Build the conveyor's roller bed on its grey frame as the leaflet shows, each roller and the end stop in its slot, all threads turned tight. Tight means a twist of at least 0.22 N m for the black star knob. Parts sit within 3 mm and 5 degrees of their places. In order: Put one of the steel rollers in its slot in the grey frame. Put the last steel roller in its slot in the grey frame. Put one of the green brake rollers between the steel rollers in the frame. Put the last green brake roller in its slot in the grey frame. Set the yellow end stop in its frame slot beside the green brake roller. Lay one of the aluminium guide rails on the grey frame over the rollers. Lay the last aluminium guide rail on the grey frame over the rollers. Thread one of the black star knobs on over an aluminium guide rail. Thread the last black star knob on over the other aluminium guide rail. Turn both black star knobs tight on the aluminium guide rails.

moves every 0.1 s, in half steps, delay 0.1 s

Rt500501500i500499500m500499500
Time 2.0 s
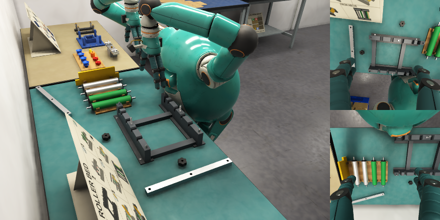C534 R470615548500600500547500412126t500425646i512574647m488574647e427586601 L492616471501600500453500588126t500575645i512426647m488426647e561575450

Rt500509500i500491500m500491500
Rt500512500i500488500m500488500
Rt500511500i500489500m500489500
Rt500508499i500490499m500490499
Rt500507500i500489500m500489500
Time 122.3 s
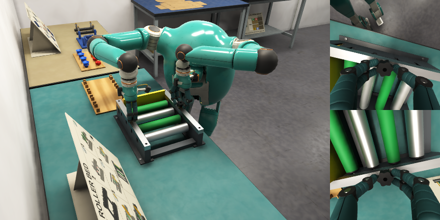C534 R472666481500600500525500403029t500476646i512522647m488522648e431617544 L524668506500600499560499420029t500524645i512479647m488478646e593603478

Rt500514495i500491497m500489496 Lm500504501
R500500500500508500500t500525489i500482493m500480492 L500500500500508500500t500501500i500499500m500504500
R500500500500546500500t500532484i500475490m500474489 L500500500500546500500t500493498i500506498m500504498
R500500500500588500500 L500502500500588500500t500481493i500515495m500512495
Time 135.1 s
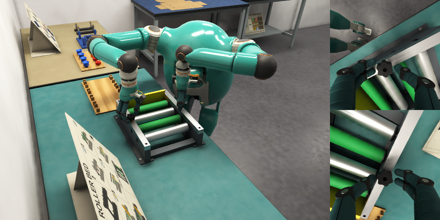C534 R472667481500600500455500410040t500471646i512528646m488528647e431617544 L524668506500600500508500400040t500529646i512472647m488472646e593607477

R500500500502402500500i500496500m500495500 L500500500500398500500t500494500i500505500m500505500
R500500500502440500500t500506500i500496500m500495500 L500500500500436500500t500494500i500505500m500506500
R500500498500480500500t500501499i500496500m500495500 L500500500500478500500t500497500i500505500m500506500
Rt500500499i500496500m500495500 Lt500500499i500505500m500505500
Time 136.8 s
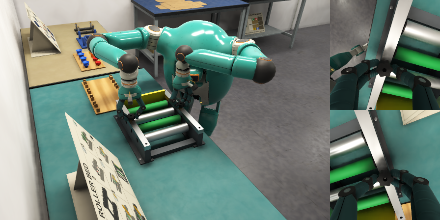C534 R472667481500600500400500505025t500477645i512520646m488519646e431615544 L524669506500600500410500455025t500522645i512480646m488480646e592613476

R498498500498604500500 L502498500500610500500
R498498500498606500500 L502498500498610500500
R498498500500606500500 L502498500498610500500
R498498500500606500500 L502500498498610500500
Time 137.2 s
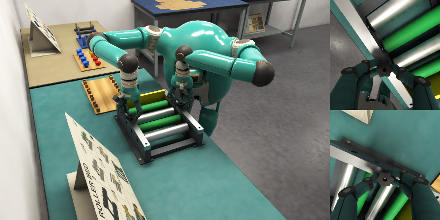C534 R472667481500600500433500575025t500477645i512520646m488519646e431614544 L524669506500600500407500536025t500522645i512480646m488480646e592616475

R498498500500606500500e500488502 L502500498498610500500e500508500
R498498500500606500500 L502498498498608500500
R498498500498604500500 L502498498500608500500
R498498502498604500500 L502500498500610500500
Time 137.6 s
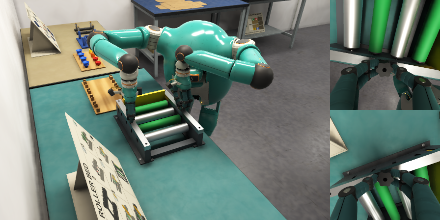C534 R472667481500600500507500600025t500478645i512520646m488519646e431612544 L524669506500600500463500593025t500522645i512480646m488480646e591618475

R498498502500606498500 L500500498498610500500
R498500502500606498500 L500498498498610500500e502506498
R498500502500606500500e501484504 L500498498500610500500
R498498502500604500500 L500498498500610500500
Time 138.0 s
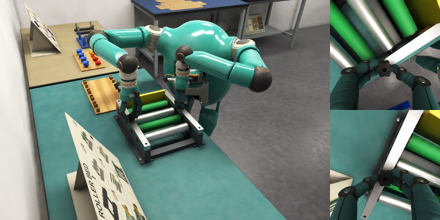C534 R472667481500600500570500572025t500478645i512520646m488519646e431612545 L524669506500600500534500594025t500522645i512480646m488480646e591620475

R498498502500604500500 L500500498498610500500
R498500502500606500500 L498500498498608502500
R500500500500606500500 L498498498500608500500
R500500498500600500500t500528487m500475490 L498500500500602500500
